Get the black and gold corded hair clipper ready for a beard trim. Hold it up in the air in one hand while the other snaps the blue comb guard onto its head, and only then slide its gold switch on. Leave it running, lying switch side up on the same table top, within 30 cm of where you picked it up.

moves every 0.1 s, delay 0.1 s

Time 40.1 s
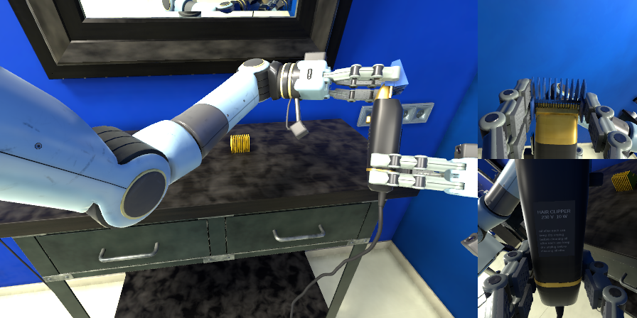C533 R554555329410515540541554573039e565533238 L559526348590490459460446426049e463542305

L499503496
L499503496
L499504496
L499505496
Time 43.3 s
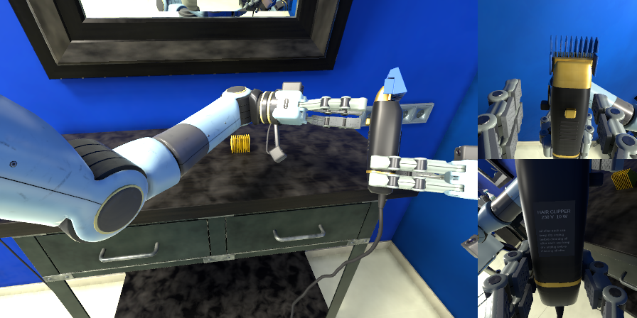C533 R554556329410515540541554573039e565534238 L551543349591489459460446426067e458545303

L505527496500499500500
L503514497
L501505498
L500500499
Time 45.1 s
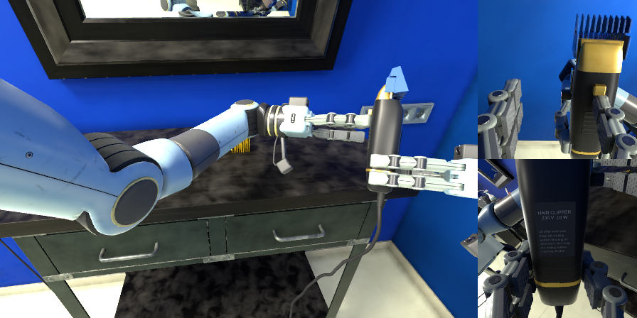C533 R553556329410515540541554573039e565534238 L554546349591489460461445426067e461543304

L488509478
L487506465
L496500464
L510496471
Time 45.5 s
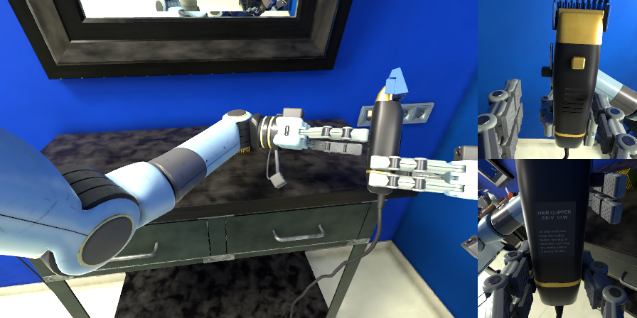C533 R554556329409515540541554573038e565534238 L551549338591490461462444426068e454551294

L519495482
L521497488
L514497493
hold
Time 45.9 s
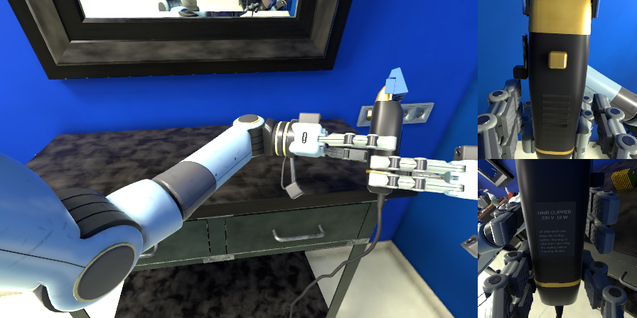C533 R554556329410515540541554573038e565534238 L558547333591489460461444426068e459552290

hold
L499500500500500499460
L499500499500500499460
L500499499500500500460
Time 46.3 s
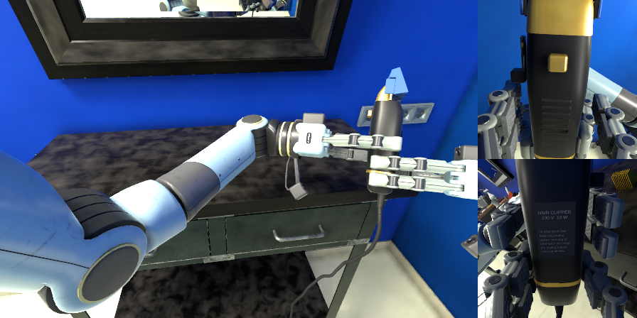C533 R554556329410515540541554573038e565534238 L558547333591488460461445426060e459552290

L500499499500500500460
L500499499500500500460
L499499499500500500490
L499499499500500500490
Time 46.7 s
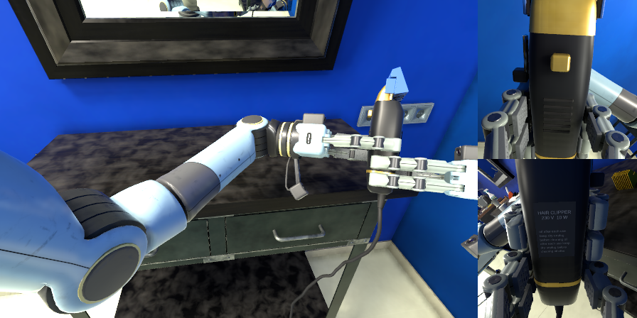C533 R553556329409515540541554574038e565534238 L558547333591489461461444426044e459552290

L499499499500500500490
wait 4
R500499500500500500534
hold
hold
hold
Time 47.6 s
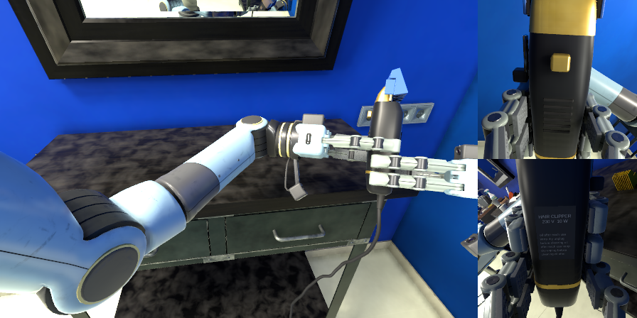C533 R554556329409515540541554574054e565533238 L558548333591489461461444427044e459552290

hold
hold
R502499498 L498498500
R509498495 L490499504500500500500
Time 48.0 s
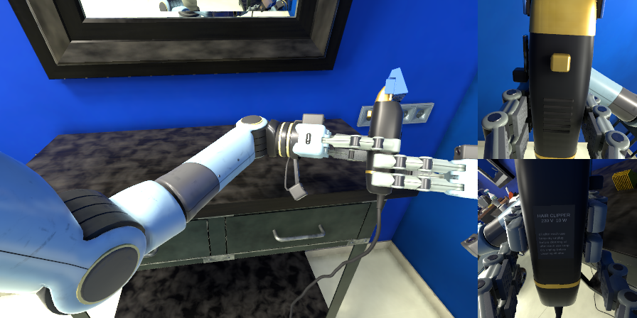C533 R554556329409515540541554574073e565533238 L558548333591489460461444427044e459552290

R518496491 L479501508499499502500
R529495488 L464505515497495508500
R533494486 L453507520495491514500
R529494487 L447508523493488518500
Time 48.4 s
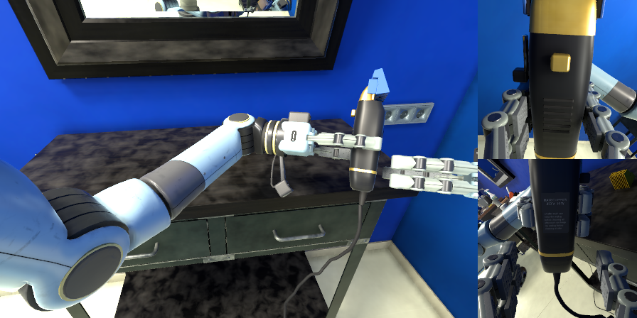C533 R562554325409515540541554574073e572532236 L547549337594496465470439426044e446553291

R520496490 L445508523492486520500
L445509523491486520500
R502500498 L444509524492486520500
L444509524492486521500
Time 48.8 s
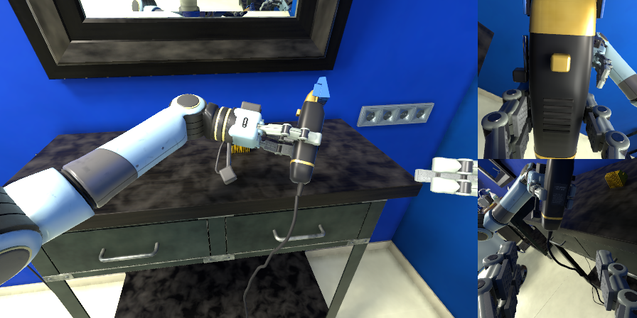C533 R569553322409515540541554574073e575531236 L525553347596520483503427431044e420549293

R500499499 L443510524492486522500
L444510523492486521500
L443510524492486521500
L443510524492486522500
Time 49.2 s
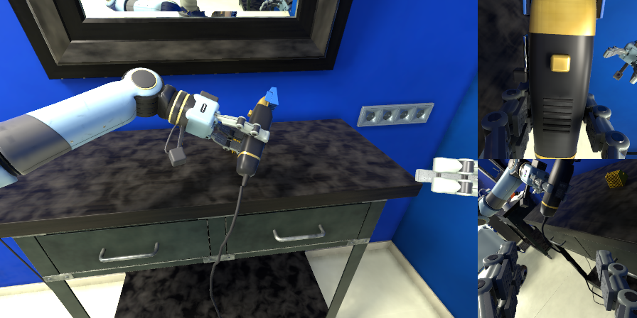C533 R570553322409515540541554574073e575531235 L503558357588547498538427444044e398534298

L442509524491486522500
L442509524492486522500
L441509524492485522500
L440510524492485523500
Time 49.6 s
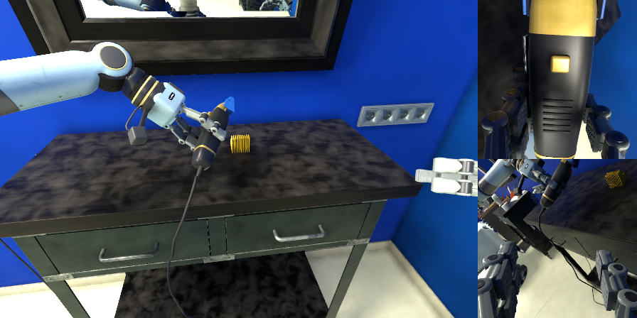C533 R569553322409515540541554574073e575531235 L479562367569572506569438463044e386517304

L440509524492486523500
L440509524492486522500
L440509524492486522500
L441511523492486522500
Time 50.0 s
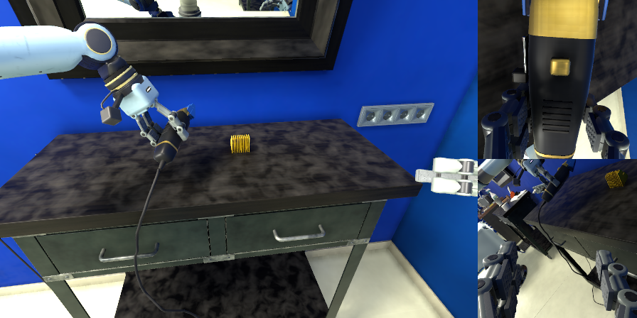C533 R569553322409515540541554574073e575531235 L455566376543590508590459485044e385510307

L444513522493486522500
L448518520494487520500
L455520517495489518500
L465518512496492514500
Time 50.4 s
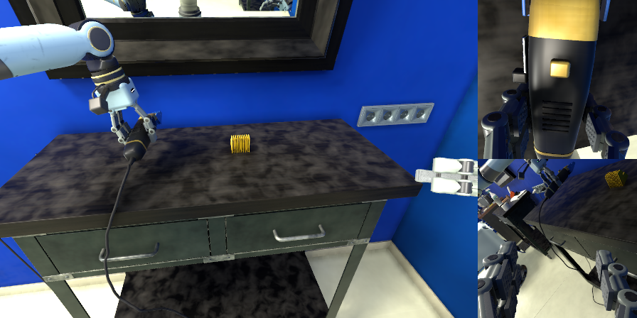C533 R569553322409515540541554573073e575531235 L434573385515599504599485506044e393517311

L477513507497494510500
L488506503
hold
hold
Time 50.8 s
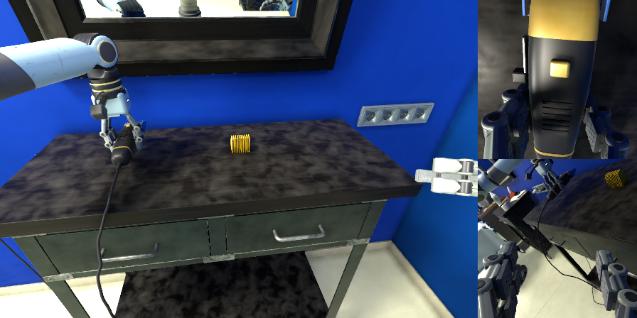C533 R569553322409515540541554573073e575531235 L426578388504600500599496513044e397520312

hold
hold
hold
L500497500
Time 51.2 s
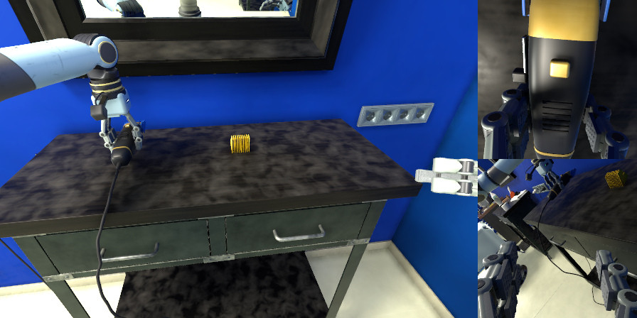C533 R569553322409515540541554574073e575531235 L426578388504600501599496513044e397520312

hold
hold
hold
hold
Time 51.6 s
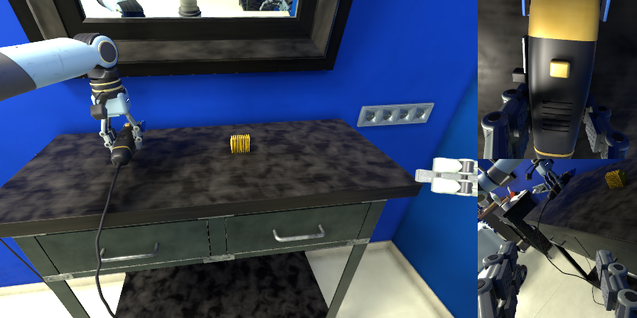C533 R569553322409515540541554574073e575531235 L426578388504600501599496513044e397520312

L499506499497500502500
L499514499493499504500
L501519500492499505500
L501517500494499504500
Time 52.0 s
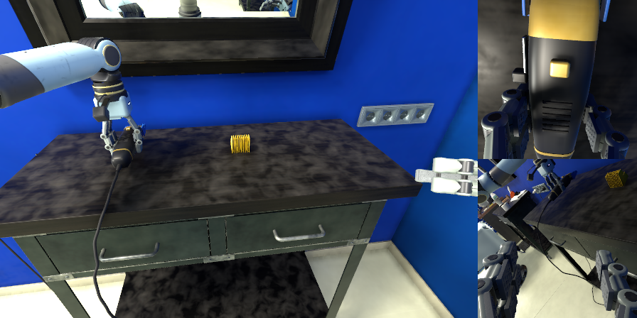C533 R569553322409515540541554574073e575531235 L426582388501600494599500514044e405524315

L500512499497500503500
L500506499
L500502499
hold
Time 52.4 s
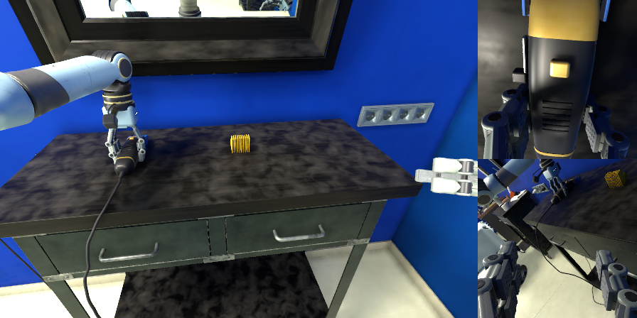C533 R569553322409515540541554574073e575531235 L426587388498599489599504514044e410526316

hold
hold
L500498500500500500534
hold
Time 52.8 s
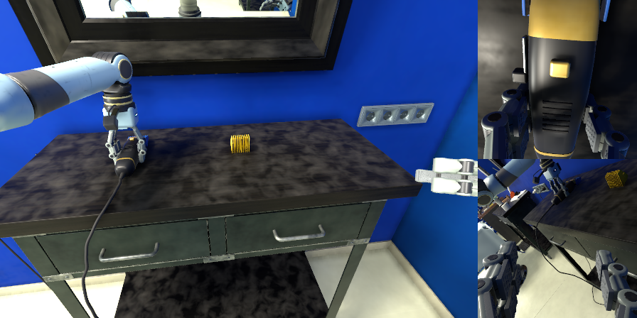C533 R569553322409515540541554574073e575531235 L426587388498599490599503514044e409526315

hold
hold
hold
hold
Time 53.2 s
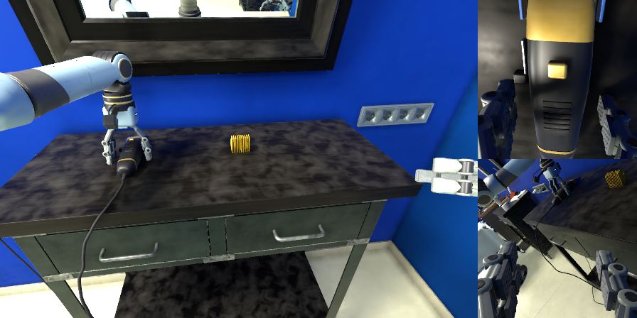C533 R569553322409515540541554574073e575531235 L426587388498599490599503514078e409526316

L500495499
L500487499
L501475497500500500526
L504464492
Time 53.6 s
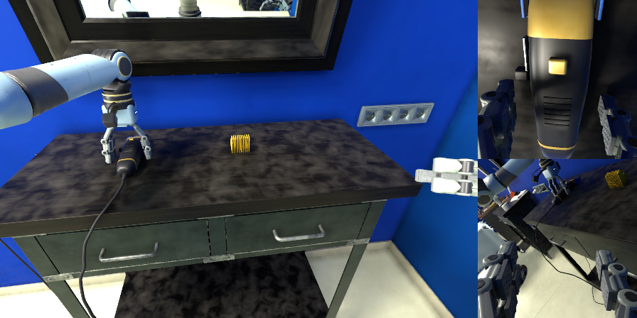C533 R569553322409515540541554574073e575531235 L426583388498599490599504514078e407525316

L507457485
L510455478
L510461477
L508471482
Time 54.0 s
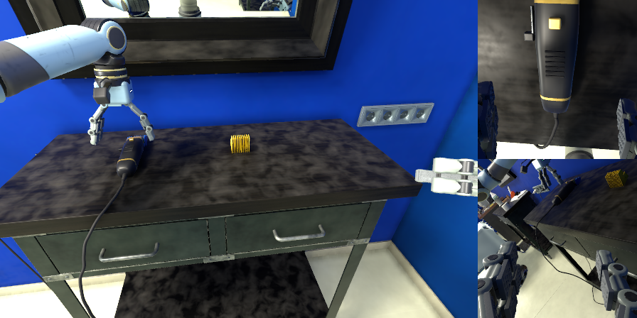C533 R569553322409515539541554574073e575531235 L428569382497600491599504514104e399520314

R500500500 L505483489
L502492495
L500498499499500499500
hold
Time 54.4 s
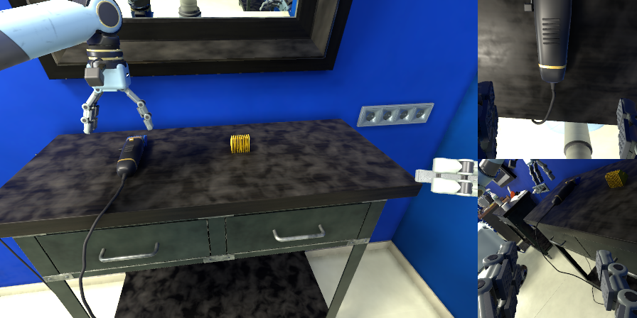C533 R569553322409515540541554574073e575531235 L431560377497599490599504514104e394515314

hold
hold
hold
hold
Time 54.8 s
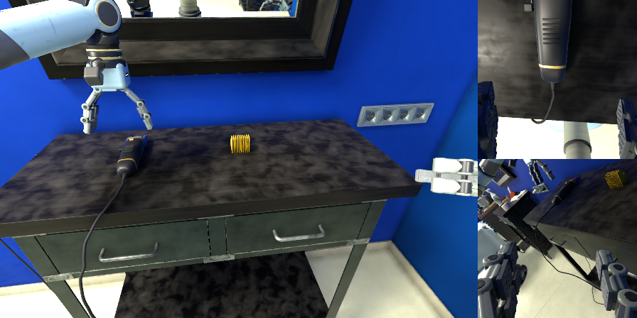C533 R569553322409515540541554574073e575531235 L430560378498599490599504514104e394515314

L500500500
hold
hold
hold
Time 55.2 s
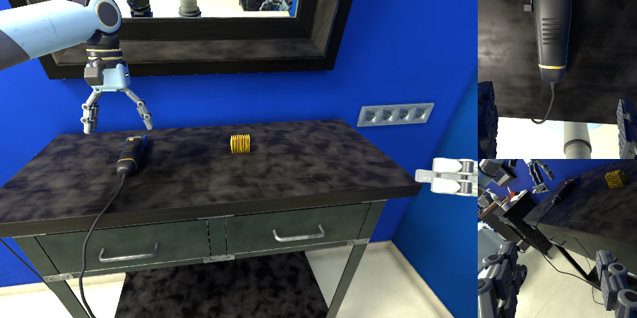C533 R569553322409515540541554574073e575531235 L430561378498599490599504514104e394515314

hold
hold
hold
hold
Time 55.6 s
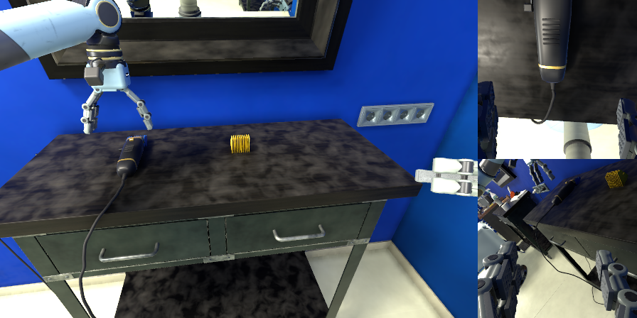C533 R569553322409515540541554574073e575531235 L430561378498599490599504514104e394515314

done
